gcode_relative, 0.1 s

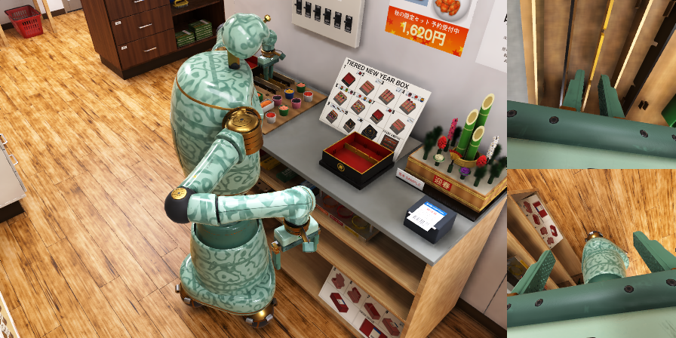R 165 -548 159, 1 0 -100, -94 -34 -1, 110. L 328 708 39, -1 -1 -100, -83 -56 1, 21. Base. Camera -38 -1273 1112, 10 76 -65, 99 -16 -4

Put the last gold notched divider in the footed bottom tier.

T2 G91 G1 X0.1 Y-0.2 Z-3.6 A0.1 B-0.1 C0.0 S21.0
